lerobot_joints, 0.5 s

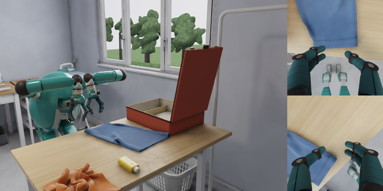R joints 127 62 -77 99 -88 98 28, 555 -163 134, 16 -16 -97, -79 -61 -3, 49, tips 0 -34 145, 12 33 147, -12 32 146. L joints 125 51 -71 117 -97 90 1, 485 21 120, 35 -6 -94, -6 -100 4, 49, tips 0 34 145, 12 -33 147, -12 -33 147. Torso joints 333. Base. Camera 1789 -892 624, -66 71 -25, 73 68 -1
{"right_j1.pos": 126.6, "right_j2.pos": 62.0, "right_j3.pos": -76.5, "right_j4.pos": 99.3, "right_j5.pos": -87.6, "right_j6.pos": 98.4, "right_j7.pos": 27.6, "right_grip.pos": 39, "right_thumb_x.pos": 0.0, "right_thumb_y.pos": -33.8, "right_thumb_z.pos": 145.2, "right_index_x.pos": 11.5, "right_index_y.pos": 33.1, "right_index_z.pos": 146.7, "right_middle_x.pos": -11.5, "right_middle_y.pos": 32.4, "right_middle_z.pos": 146.4, "left_j1.pos": 125.4, "left_j2.pos": 51.3, "left_j3.pos": -71.4, "left_j4.pos": 117.3, "left_j5.pos": -97.1, "left_j6.pos": 90.1, "left_j7.pos": 1.3, "left_grip.pos": 39, "left_thumb_x.pos": 0.0, "left_thumb_y.pos": 33.7, "left_thumb_z.pos": 145.2, "left_index_x.pos": 11.5, "left_index_y.pos": -32.9, "left_index_z.pos": 146.9, "left_middle_x.pos": -11.5, "left_middle_y.pos": -32.9, "left_middle_z.pos": 146.7, "t1.pos": 333.0, "forward.pos": 0.0, "left.pos": 0.0, "turn_left.pos": 0.0}

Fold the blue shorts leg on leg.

{"right_j1.pos": 126.5, "right_j2.pos": 61.5, "right_j3.pos": -76.7, "right_j4.pos": 106.3, "right_j5.pos": -92.4, "right_j6.pos": 96.9, "right_j7.pos": 18.9, "right_grip.pos": 40, "right_thumb_x.pos": 0.0, "right_thumb_y.pos": -34.2, "right_thumb_z.pos": 145.3, "right_index_x.pos": 11.5, "right_index_y.pos": 33.2, "right_index_z.pos": 146.3, "right_middle_x.pos": -11.5, "right_middle_y.pos": 32.8, "right_middle_z.pos": 146.4, "left_j1.pos": 126.1, "left_j2.pos": 52.4, "left_j3.pos": -74.0, "left_j4.pos": 122.3, "left_j5.pos": -103.8, "left_j6.pos": 93.0, "left_j7.pos": 8.4, "left_grip.pos": 39, "left_thumb_x.pos": 0.0, "left_thumb_y.pos": 33.8, "left_thumb_z.pos": 145.2, "left_index_x.pos": 11.5, "left_index_y.pos": -33.0, "left_index_z.pos": 146.8, "left_middle_x.pos": -11.5, "left_middle_y.pos": -33.0, "left_middle_z.pos": 146.6, "t1.pos": 333.0, "forward.pos": 0.1, "left.pos": -0.1, "turn_left.pos": 0.0}
